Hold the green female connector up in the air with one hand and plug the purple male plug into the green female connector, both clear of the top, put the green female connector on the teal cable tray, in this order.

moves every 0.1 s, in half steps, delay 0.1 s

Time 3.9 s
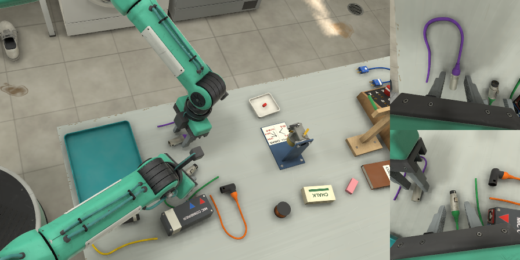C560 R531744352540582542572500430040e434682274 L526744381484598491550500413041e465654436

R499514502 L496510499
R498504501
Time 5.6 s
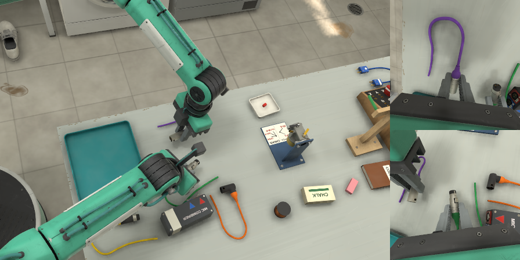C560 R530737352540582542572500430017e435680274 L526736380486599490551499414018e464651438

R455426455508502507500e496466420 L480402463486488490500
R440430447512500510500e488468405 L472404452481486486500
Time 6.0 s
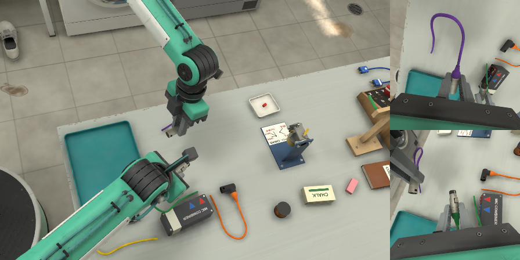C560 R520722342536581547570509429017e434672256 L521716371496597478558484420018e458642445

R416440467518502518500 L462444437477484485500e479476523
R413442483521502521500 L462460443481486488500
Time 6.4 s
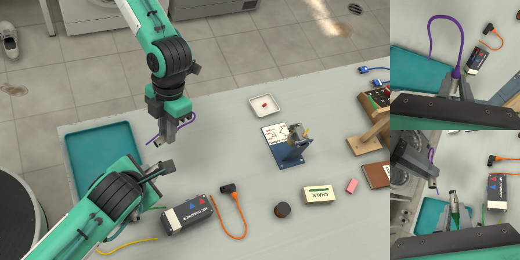C560 R503709337527578556566527430017e428669237 L513705359510593464564467431018e453637451

R450478523514500515500 L482496482
R467488520509500511500 L488498490
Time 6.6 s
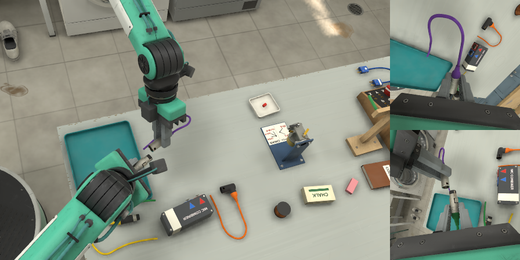C560 R497706339522576561564536432017e426670234 L511705356511592462564465432018e453636452

R482492511
hold
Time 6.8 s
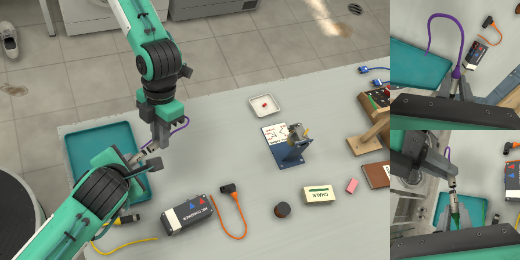C560 R494705341520575563563540433017e426671234 L510705355511592462564464432018e453636452

hold
hold
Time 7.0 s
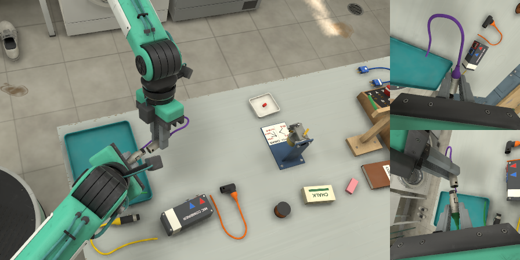C560 R494705341520575563563540433017e426671234 L510705355511592462564464432018e453636452

hold
hold
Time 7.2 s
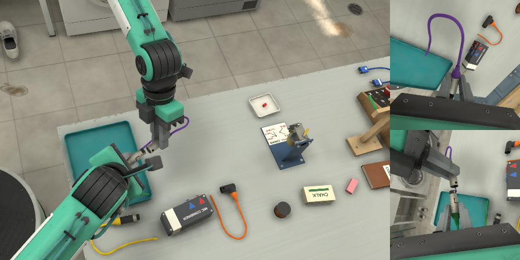C560 R494705341520575563563540433017e426671234 L510705355511592462564465432018e453636452

R498500499
hold
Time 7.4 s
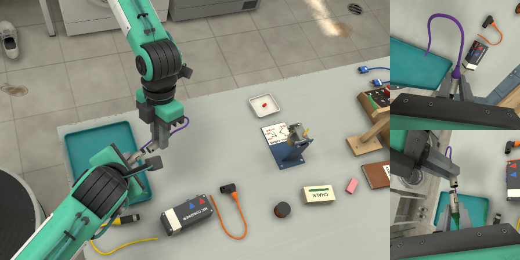C560 R494705341520575563563540433017e426671234 L510705355511592462564465432018e453636452

hold
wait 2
L494496498
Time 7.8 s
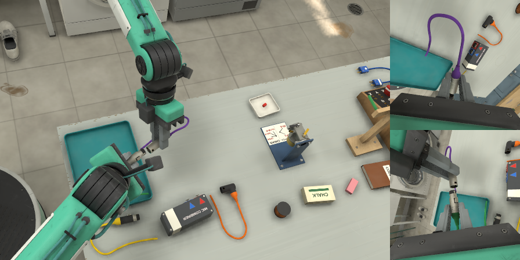C560 R494705341520575563563540433017e426671234 L510705355511592462564465432018e453636452

L492496498504500501500
L490496497505500504500
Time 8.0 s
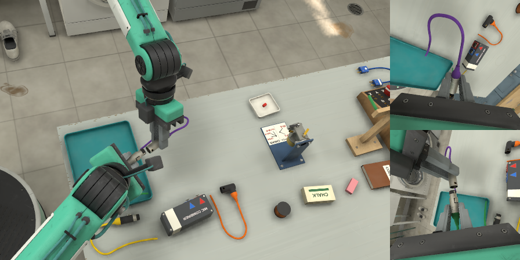C560 R494705342520575563563540433017e426671234 L509705355511592462564465432018e453636452

L491496495505500504500
L491496495505500504500
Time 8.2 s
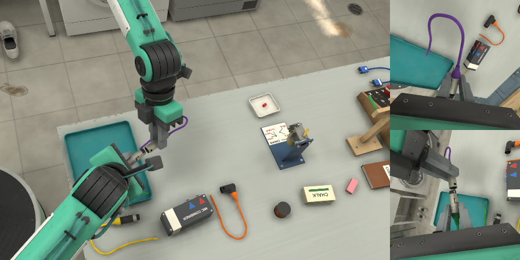C560 R494705341520575563563540433017e426671234 L509705355509593464565467431018e453636451

L491496495
L489496495
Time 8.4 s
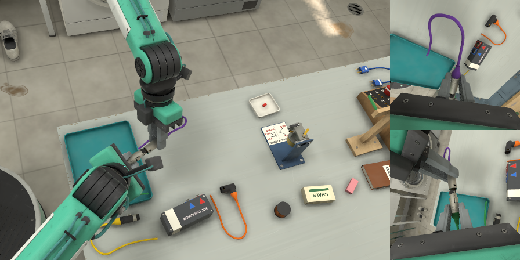C560 R494705341520575563563540433017e426671234 L508705355508594466565469431018e454635450

L489496495
L492496493
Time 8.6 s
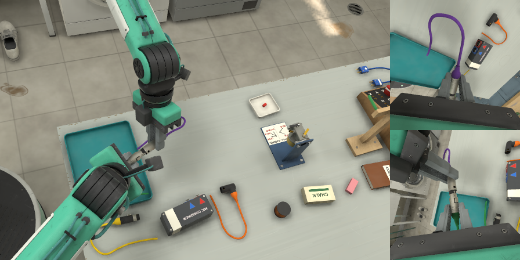C560 R494705341520575563563540433017e426671234 L507705354508594466565469431018e454635450

L493498494497500497500
L493498494492500491500
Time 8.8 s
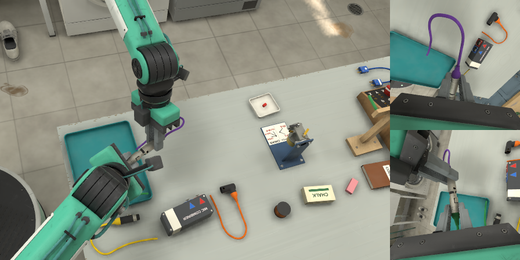C560 R494705341520575563563540433017e426671234 L507704354508594466565469431018e454635450

L493498494489500488500
L493496494
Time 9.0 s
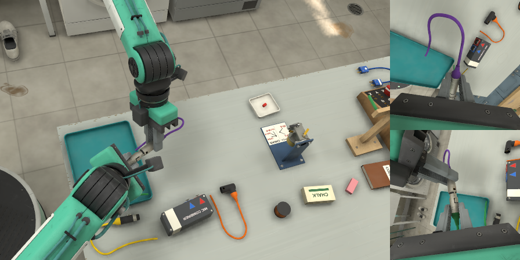C560 R494705341519575563563540433017e426671234 L506705353512592462564464432018e453635451

L495498496
L495498494502500501500
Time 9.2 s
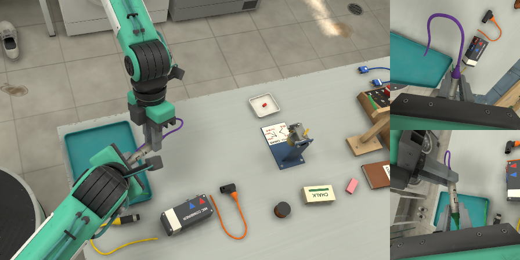C560 R494705342520575563563540433017e426671234 L506704353513591461563462433018e452636453

R499498498 L495498496503500503500
L497498497503500503500
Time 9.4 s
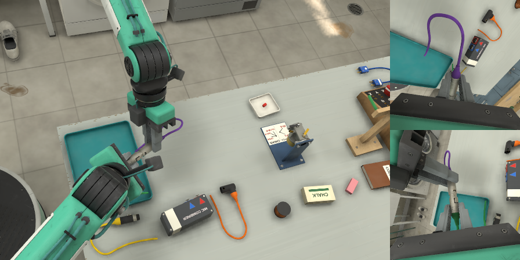C560 R494705341520575563563540433017e426671234 L506705353513591461563463432018e452636452

hold
L496498499
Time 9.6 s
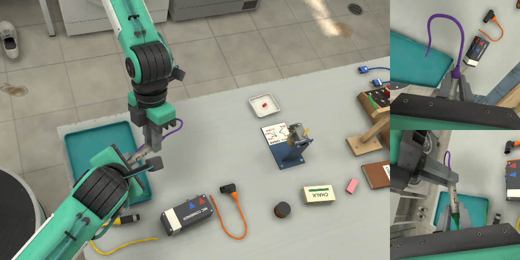C560 R494705341519575563563540433017e426671234 L506705353512592462564464432018e453635452

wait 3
L495498496
L492498493
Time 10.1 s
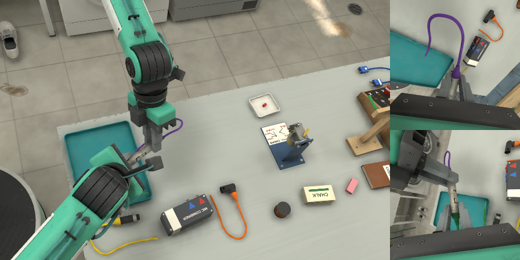C560 R494705341519575563563540433017e426671234 L506704353512592462564464432018e453635452

L488498490
L485496487e505494489
